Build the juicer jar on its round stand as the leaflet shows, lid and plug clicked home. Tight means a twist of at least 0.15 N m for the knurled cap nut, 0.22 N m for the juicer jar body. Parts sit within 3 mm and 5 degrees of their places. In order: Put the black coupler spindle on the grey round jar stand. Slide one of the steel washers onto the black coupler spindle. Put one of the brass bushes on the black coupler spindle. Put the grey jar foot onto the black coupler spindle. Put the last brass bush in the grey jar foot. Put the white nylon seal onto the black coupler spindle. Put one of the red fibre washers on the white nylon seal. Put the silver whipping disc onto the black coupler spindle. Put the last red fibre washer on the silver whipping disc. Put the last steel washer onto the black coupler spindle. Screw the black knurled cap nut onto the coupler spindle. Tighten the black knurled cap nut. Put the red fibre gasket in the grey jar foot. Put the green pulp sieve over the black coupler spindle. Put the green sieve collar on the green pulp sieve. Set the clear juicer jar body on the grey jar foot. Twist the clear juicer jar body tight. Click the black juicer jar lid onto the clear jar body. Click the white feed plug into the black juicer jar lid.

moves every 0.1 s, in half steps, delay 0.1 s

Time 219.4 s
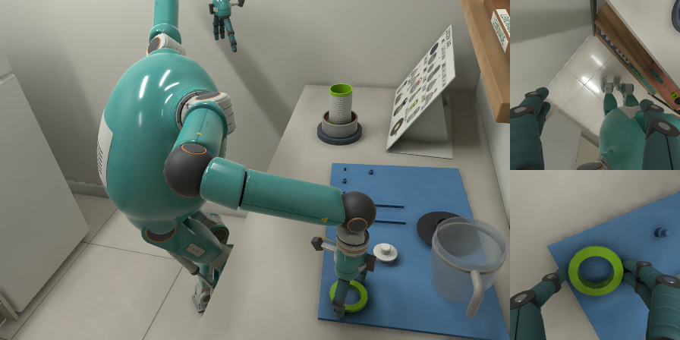C538 R530685379500600500551500586079t500452645i512547647m488549647e459607392 L463622600501600500539499408126t500575645i512426647m488426647e411585650

Rt500503500i500495500m500495500
Ri500495500m500495500
Rt500499500i500499500m500495500
Rm500500499
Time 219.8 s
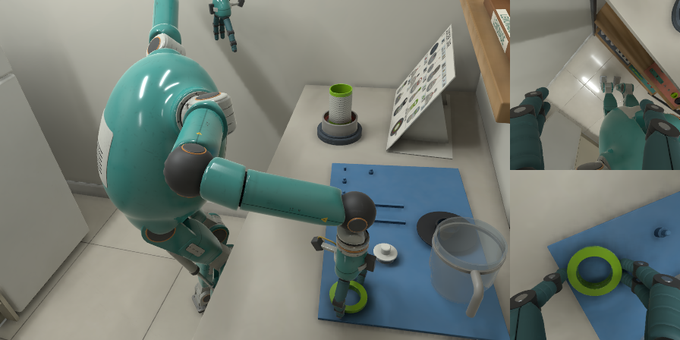C538 R530685379500600500551500586074t500452645i512543647m488543647e459607392 L463622600501600500539499408126t500575645i512426647m488426647e411585650

Rt500507500i500495500m500496500
Rt500515499i500490499m500492499
Rt500519498i500487498m500488499
Ri500486498m500488499
Rt500518498i500484498m500486499
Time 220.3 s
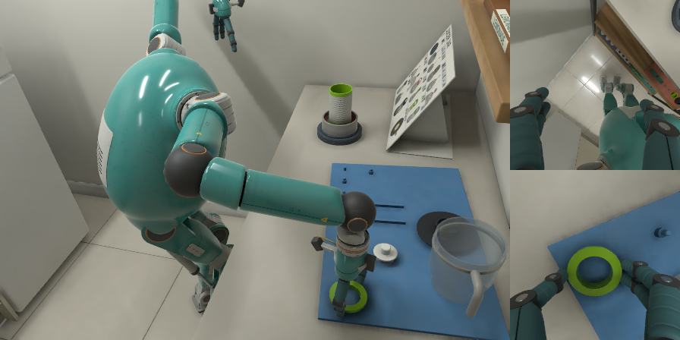C538 R530685379500600500551500586070t500455645i512542646m488542646e459607392 L463622600501600500539499408126t500575645i512426647m488426647e411585650

Rt500518498
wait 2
R500484500
R502468506
R504456530
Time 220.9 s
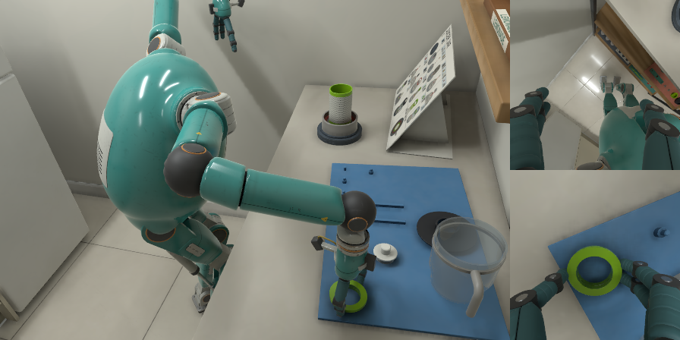C538 R530684379500600500551500586070t500454645i512542646m488542647e458607392 L463622600501600500539499408126t500575645i512426647m488426647e411585650

R508450559
R511450581
R514456590e509494501
R516460594e517498500
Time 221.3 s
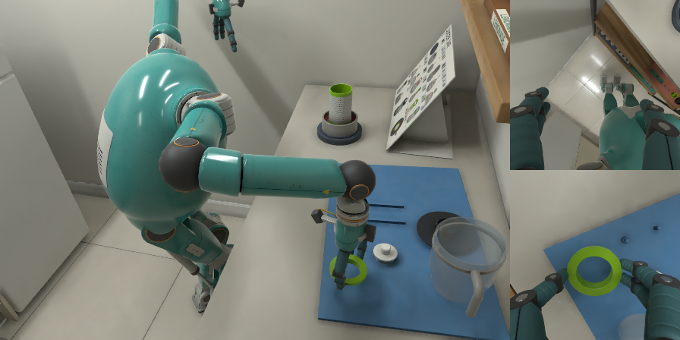C538 R532674391501600500551500586070t500454645i512542646m488542647e457604393 L463622600501600500539499408126t500575645i512426647m488426647e411585650

R516462596e526496502
R515464598e532496502
R515466598e541496503
R515468598501502502500e550496504
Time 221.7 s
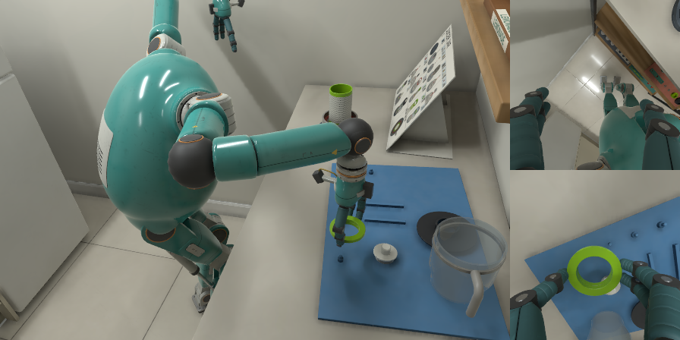C538 R535664415500600500551500586070t500454645i512542646m488542647e464603393 L463622600501600500539499408126t500575645i512426647m488426647e411585650

R515468598e555496506
R516468600e563496510
R516470600
R516470600
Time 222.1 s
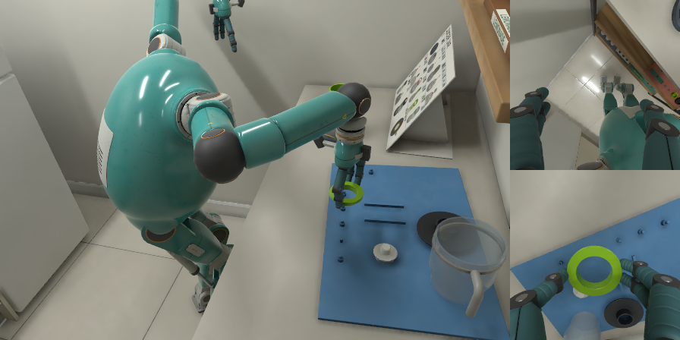C538 R538658434500600500552501586070t500454645i512542646m488542647e474602394 L463622600501600500539499408126t500575645i512426647m488426647e411585650

R515472598
R514472601
R516472600
R516472600
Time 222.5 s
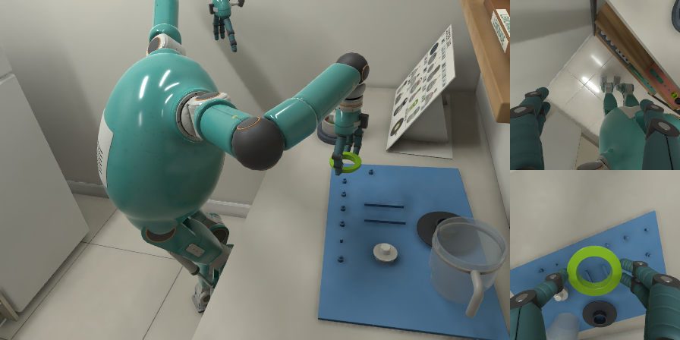C538 R541650459500600500552500586070t500454645i512542646m488542647e497600403 L463622600501600500539499408126t500575645i512426647m488426647e411585650

R516474600500502500500
R514474601
R514474601e575490569
R516476600e566484575
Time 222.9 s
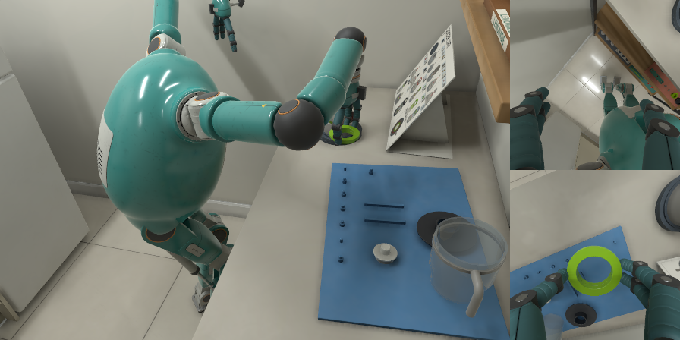C538 R544645478499600500553501585070t500454645i512542646m488542647e511600413 L463622600501600500539499408126t500575645i512426647m488426647e411585650

R516476602501500497500
R514478603
R514478603
R516480602
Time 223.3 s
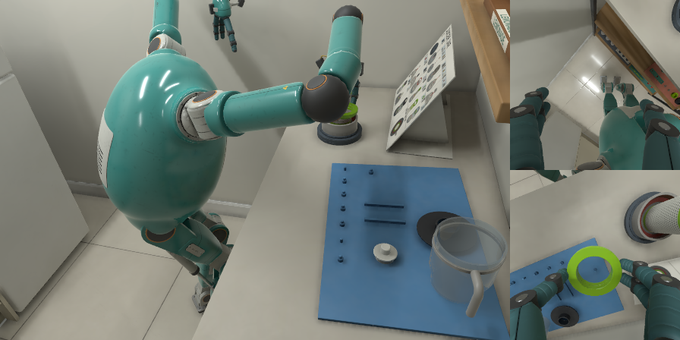C538 R547640501500600500553500585070t500454645i512542646m488542647e525597431 L463622600501600500539499408126t500575645i512426647m488426647e411585650

R516482600500502500500
R514482601e524482595
R514484601
R514490603
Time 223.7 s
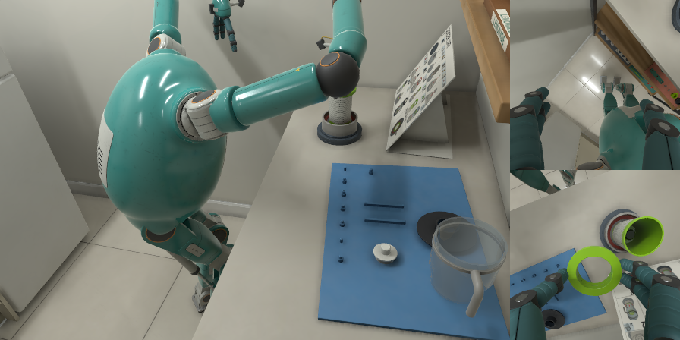C538 R550636523499600499553501585070t500454645i512542646m488542647e533594453 L463622600501600500539499408126t500575645i512426647m488426647e411585650

R514502597
R511514568
R507526538
R503524514
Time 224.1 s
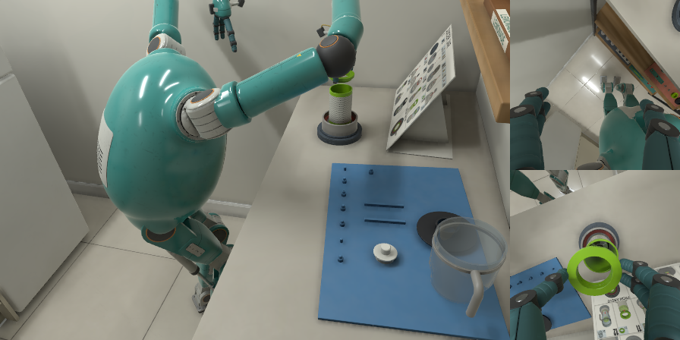C538 R553636543499600499553501585070t500454645i512542646m488542647e535594473 L463622601501600500539499408126t500575645i512426647m488426647e411584650

R501516504
R500508500
hold
hold
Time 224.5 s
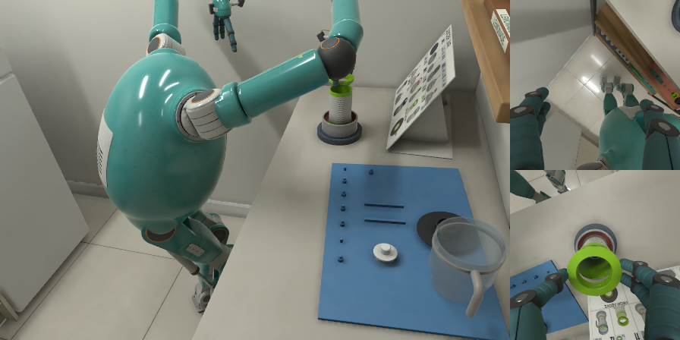C538 R553639545500600500553500585070t500454645i512542646m488542647e536596474 L463622600501600500539499408126t500575645i512426647m488426647e411584650

R500506500499500496500
R500514500497500491500
R498520501494500489500
R498520501492500490500
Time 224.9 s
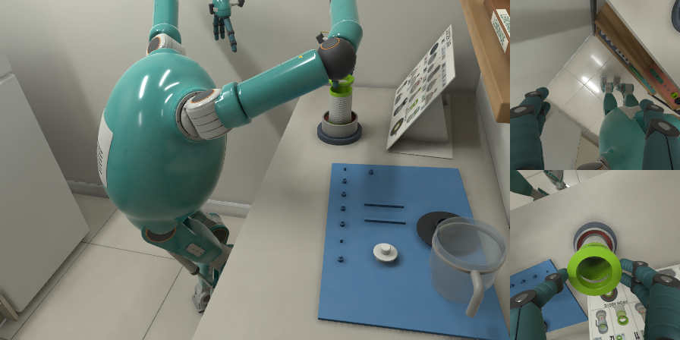C538 R553641545503600499553500585070t500454645i512542646m488542647e536596474 L463622600501600500539499408126t500575645i512426647m488426647e411584650

R498516501495500493500
R500510500
R498508501
R496506501
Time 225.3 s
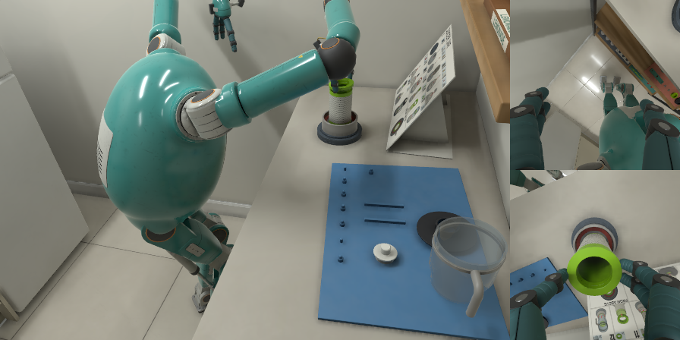C538 R553644545508600495553499585070t500454645i512542646m488542647e536597474 L463622600501600500539499408126t500575645i512426647m488426647e411584650

R495502504
R497502503
R498502501501500504500
R502504499505500509500
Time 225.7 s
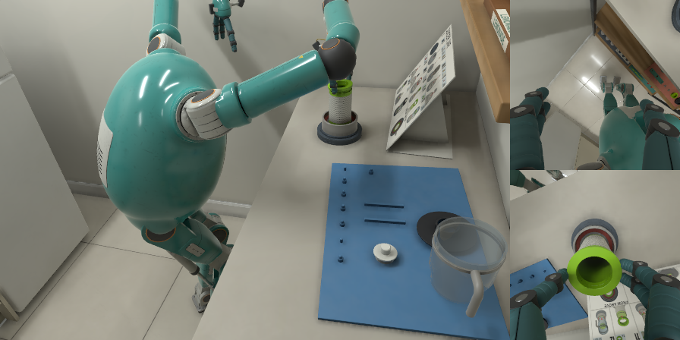C538 R552645546508600496553500585070t500454645i512542646m488542647e537597475 L463622600501600500539499408126t500575645i512426647m488426647e411584650

R505504496506500511500
R507506495505500509500e501500489
R506506498504500505500e500498494
R502504499e501504497
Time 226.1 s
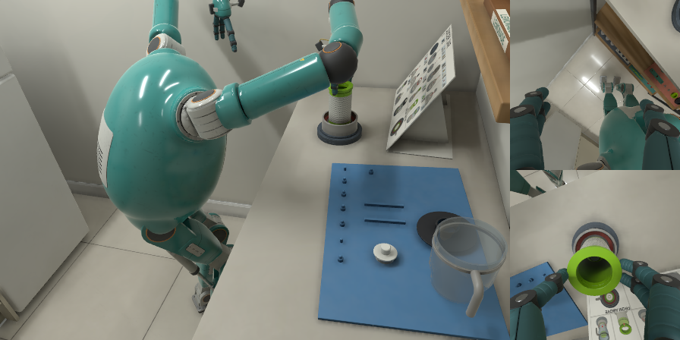C538 R553646545502600499553500585070t500454645i512542646m488542647e537598473 L463622600501600500539499408126t500575645i512426647m488426647e411585650

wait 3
Rt500514499i500488499m500490499
Rt500505500i500496500m500496500
Rt500499500i500501500m500501500
Rt500498500i500502500m500502500
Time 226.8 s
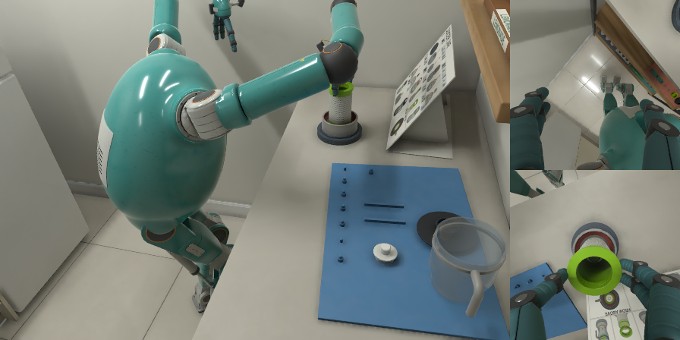C538 R553647545501600500553500585073t500453645i512543646m488543647e537599473 L463622600501600500539499408126t500575645i512426647m488426647e411585650

Rt500497500i500503500m500503500
Rt500496500i500504500m500504500
Rt500493500i500509500m500509500
Rt500495500
Rt500498500i500505500
hold
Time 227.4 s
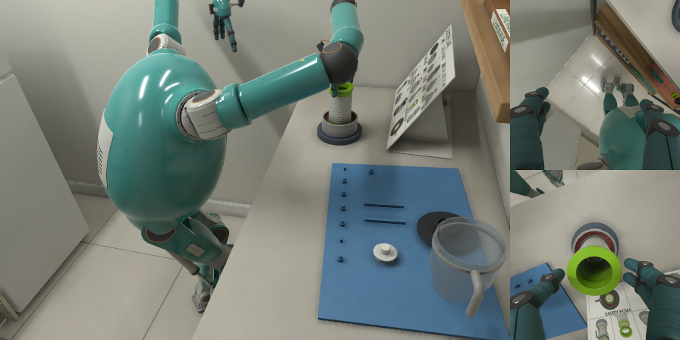C538 R553647545501600500553500585089t500446645i512552647m488552647e537599473 L463622600501600500539499408126t500575645i512426647m488426647e411585650

hold
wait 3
R499486498t500493500i500507500m500507500
R500470494t500486500i500515500m500515500
R507462466t500479499i500517500m500517500
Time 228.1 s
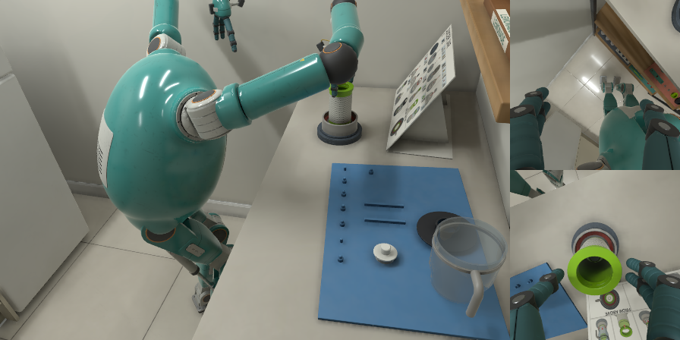C538 R553646545501600500553500585092t500445646i512554647m488554647e537598473 L463622600501600500539499408126t500575645i512426647m488426647e411585650

R515466433t500479496i500522495m500522495
R519474409499500498500t500486496
R520484400e486490416
R521490395497502499500t500496499
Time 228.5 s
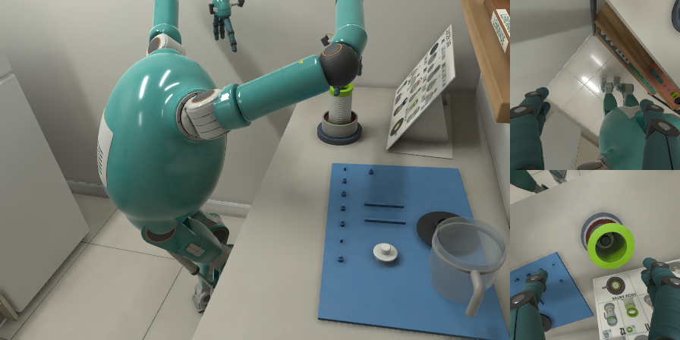C538 R557638530502600500553499585126t500420642i512579643m488580643e535595457 L463622600501600500539499408126t500575645i512426647m488426647e411585650

R521490395t500498499
R523494397
R524494399497500499500
R522498397
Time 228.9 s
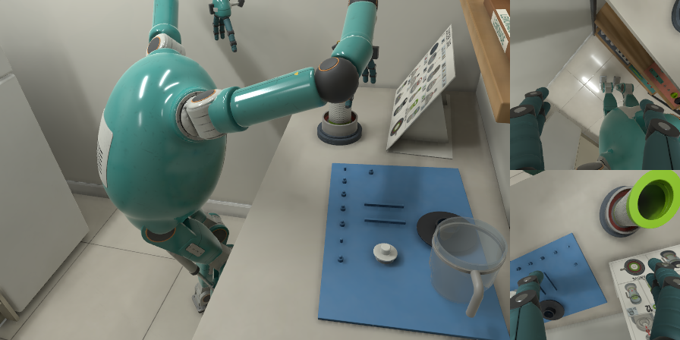C538 R561636510503600499554499584126t500417641i512581642m488581642e531596443 L463622600501600500539499408126t500575645i512426647m488426647e411585650

R520498398497502499500
R521498395
R522500397497500499500e458500440
R524502397497500497500
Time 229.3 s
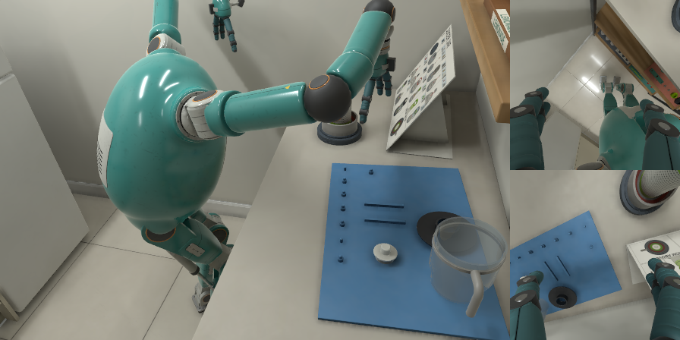C538 R567636484504600498555500584126t500417641i512581642m488581642e521598425 L463622600501600500539499408126t500575645i512426647m488426647e411585650

R522500397
R522502397499502498500
R522502397
R522504397497500499500
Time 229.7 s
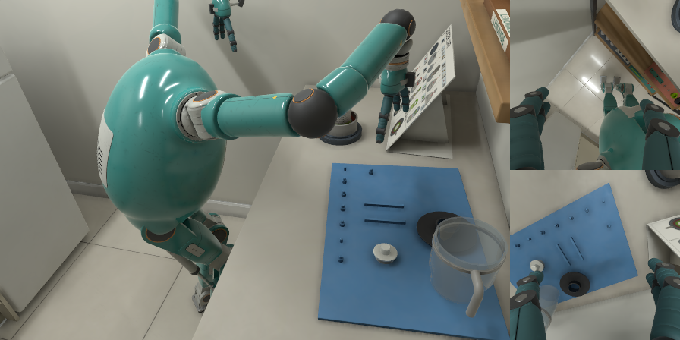C538 R571636464505600497555500584126t500417641i512581642m488581642e515599417 L463622600501600500539499408126t500575645i512426647m488426647e411585650

R522504397497500497500
R522506397
R522506397497502499500
R523508395497502499500
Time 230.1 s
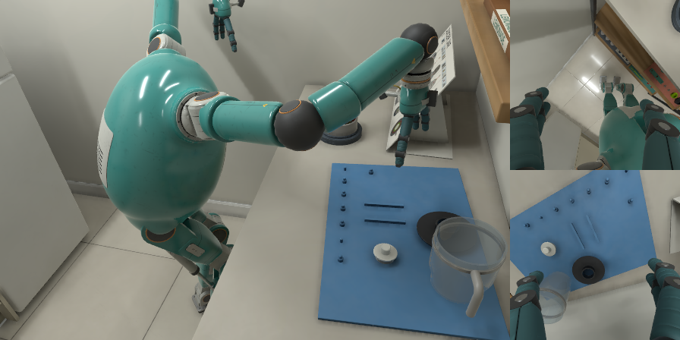C538 R576637441507600496555500584126t500417641i512581642m488581642e508600410 L463622600501600500539499408126t500575645i512426647m488426647e411585650

R522508397
R522508397497500497500
R522510399
R522514399499502496500
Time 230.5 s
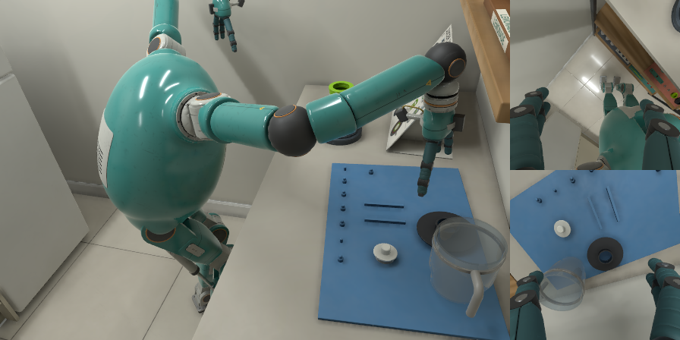C538 R581639418508600495556500583126t500417641i512581642m488581642e506601408 L463622600501600500539499408126t500575645i512426647m488426647e411585650

R522516399499502496500
R520520400
R520524406497500497500e528504520
R516530431
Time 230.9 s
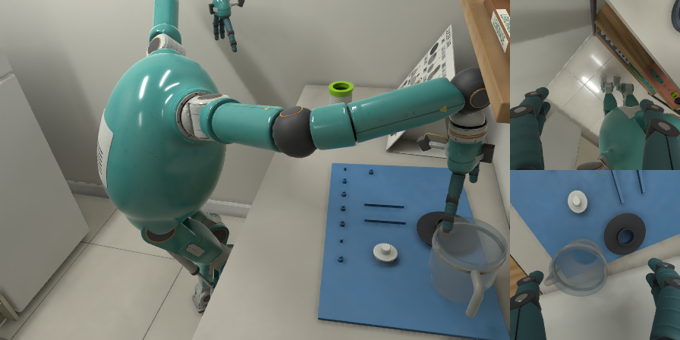C538 R586643396509599495556499583126t500417641i512581642m488581642e509603410 L463622600501600500539499408126t500575645i512426647m488426647e411585650

R509530459
R504526480
R502516495
R501508502
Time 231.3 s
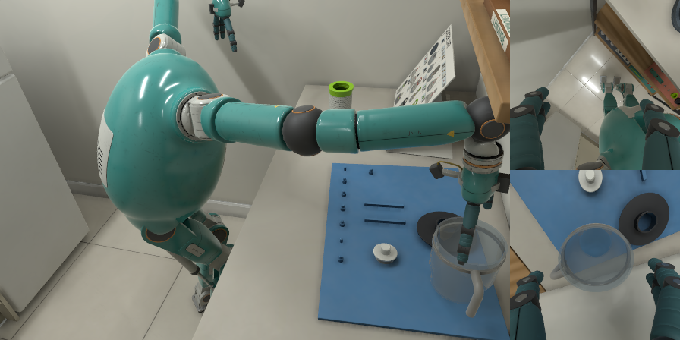C538 R588649385510599494556500583126t500417641i512581642m488581642e512605412 L463622600501600500539499408126t500575645i512426647m488426647e411585650

R501504502
hold
hold
hold
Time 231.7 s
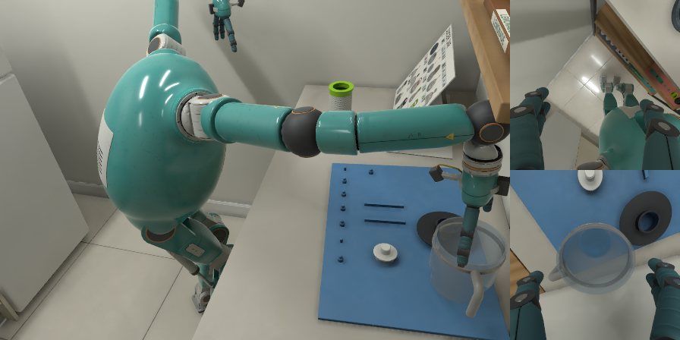C538 R588650385510599493556500583126t500417641i512581642m488581642e512605412 L463622600501600500539499408126t500575645i512426647m488426647e411585650

R500514500
R501528502
R500530500
R500524500
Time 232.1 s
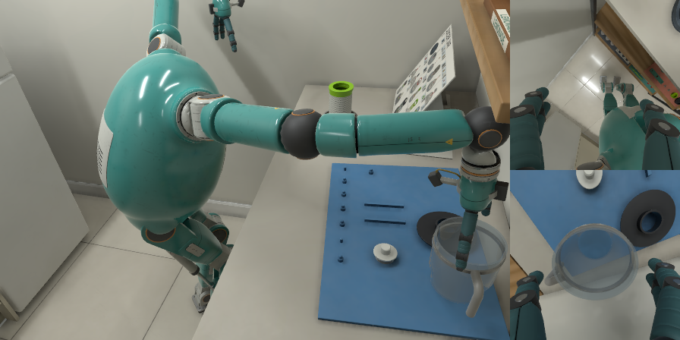C538 R588654385510599493556500583126t500417641i512581642m488581642e512605411 L463622600501600500539499408126t500575645i512426647m488426647e411585650

R499514498
hold
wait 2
Rt500506504i500496503m500496503
hold
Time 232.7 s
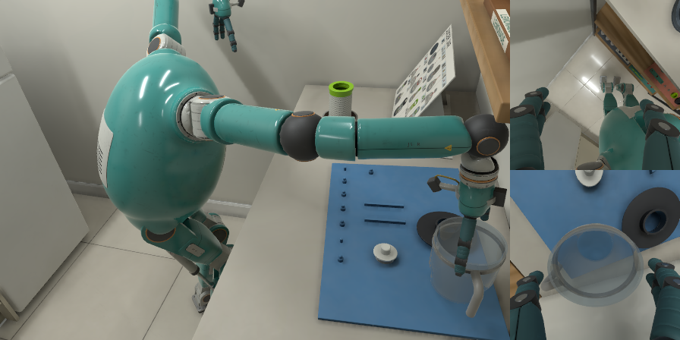C538 R588657385510599493556500583126t500417641i512581642m488581642e511606411 L463622600501600500539499408126t500575645i512426647m488426647e411585650

Rt500506503i500495503m500495503
Rt500505502i500494503m500494503
Rt500503501i500494502m500494502
Ri500494501m500494501
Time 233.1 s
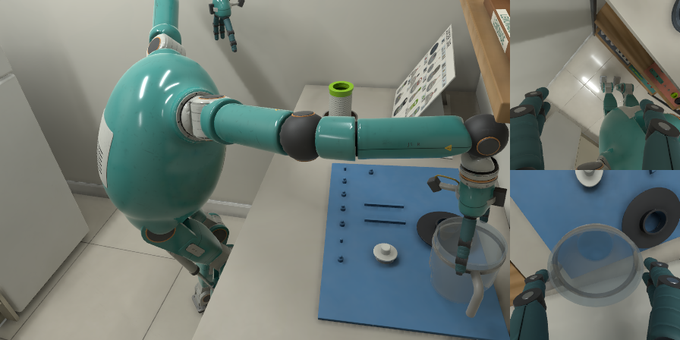C538 R588657385510599493556500583126t500425645i512576646m488576646e511606411 L463622600501600500539499408126t500575645i512426647m488426647e411585650

Rt500502499i500494500m500494500
Rt500503500i500495500m500495500
Rt500504500i500495500m500495500
Rt500506503i500495502m500495502
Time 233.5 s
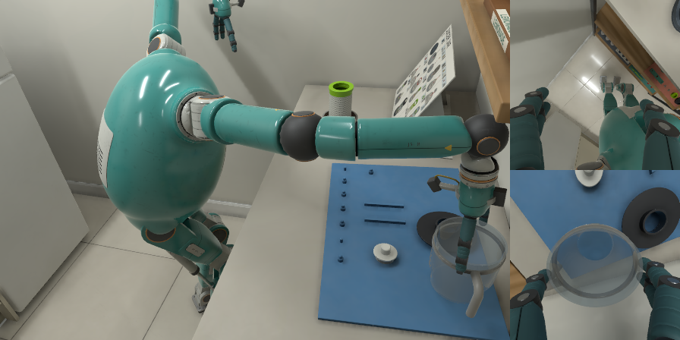C538 R589657385510599493556500583123t500428645i512568646m488568646e511606411 L463622600501600500539499408126t500575645i512426647m488426647e411585650

Rt500520505i500485504m500485504
Rt500535506i500474505m500474505
Rt500538504i500471504m500471504
Ri500470503m500470503
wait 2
R500484500
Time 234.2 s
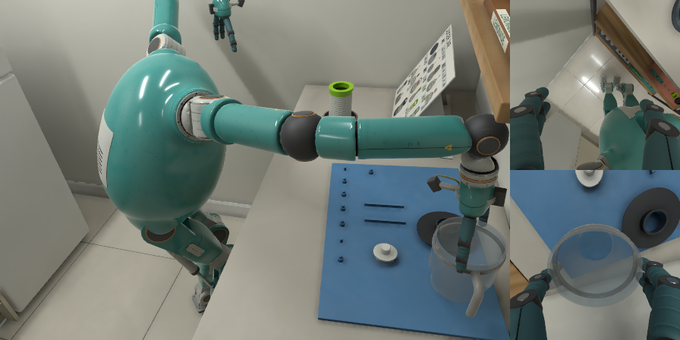C538 R588657385510599493556500583120t500430646i512567647m488567647e511606411 L463622600501600500539499408126t500575645i512426647m488426647e411585650

R496468506
R477456525500494500500
R454450544500488500500
R440452559500484500500
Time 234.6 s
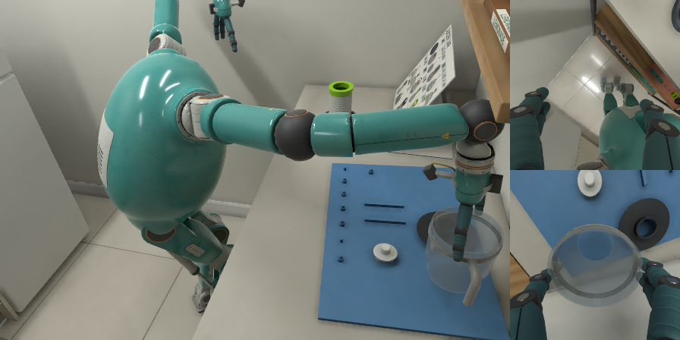C538 R585650389510599493554500584120t500431646i512567647m488567647e508604409 L463622600501600500539499408126t500575645i512426647m488426647e411585650

R436456571500482500500
R436460579501480502500
R440462584503478501500
R443462585503478501500
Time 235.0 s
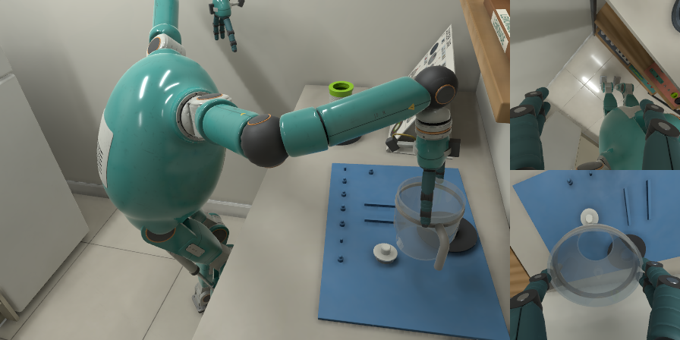C538 R571640404511599494541501591120t500431646i512567647m488567647e493601401 L463622600501600500539499408126t500575645i512426647m488426647e411585650

R444462589503478501500
R449464592503478501500e490502495
R454466592501478502500e504506499
R457466595501478502500
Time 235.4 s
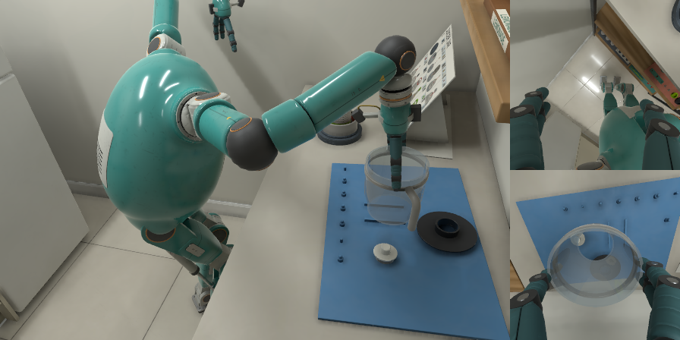C538 R559632424512599496526500597120t500431646i512567647m488567647e487600398 L463622600501600500539499408126t500575645i512426647m488426647e411585650

R459466597503478501500
R464468599503478501500
R468468602501478502500
R472468603501478502500
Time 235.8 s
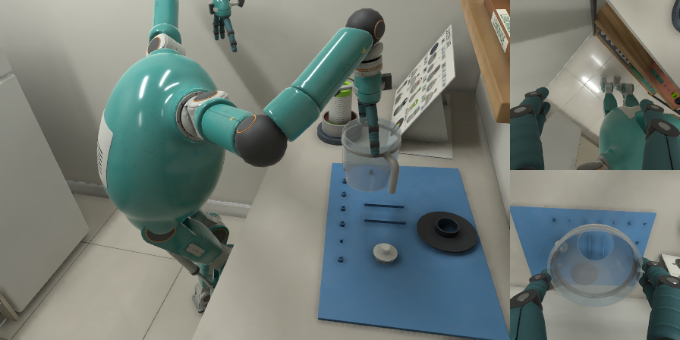C538 R550625445513599498510500600120t500431646i512567647m488567647e491600400 L463622600501600500539499408126t500575645i512426647m488426647e411585650

R474468602501480502500
R478470601501480502500
R483472603503478501500
R487472604503478501500e563478561
